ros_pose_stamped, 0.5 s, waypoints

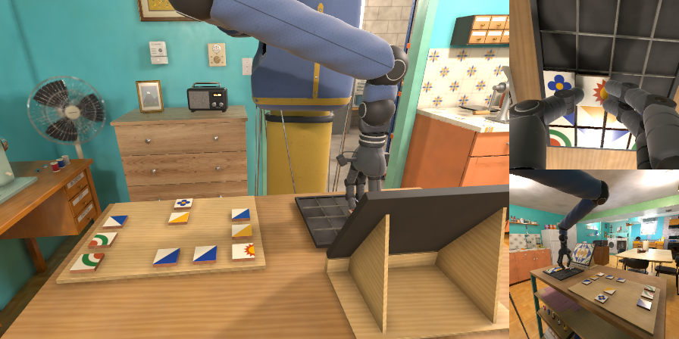R 548 179 909, 0 0 -100, -97 -25 0, 28, tips 0 -26 176, 15 24 178, -15 24 178. Camera 1231 0 1296, -91 -15 -39, -16 99 -2
pose: {position: {x: 0.5478, y: 0.1789, z: 0.9092}, orientation: {x: -0.790, y: 0.614, z: 0.000, w: 0.002}}
gripper: {position: 0.0283}
thumb: {thumb_x: 0.0000, thumb_y: -0.0264, thumb_z: 0.1764}
index: {index_x: 0.0152, index_y: 0.0244, index_z: 0.1778}
middle: {middle_x: -0.0152, middle_y: 0.0243, middle_z: 0.1777}

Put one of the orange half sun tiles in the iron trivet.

pose: {position: {x: 0.5468, y: 0.1795, z: 0.8999}, orientation: {x: -0.790, y: 0.614, z: -0.001, w: 0.002}}
gripper: {position: 0.0136}
thumb: {thumb_x: 0.0000, thumb_y: -0.0130, thumb_z: 0.1715}
index: {index_x: 0.0152, index_y: 0.0138, index_z: 0.1741}
middle: {middle_x: -0.0152, middle_y: 0.0137, middle_z: 0.1740}
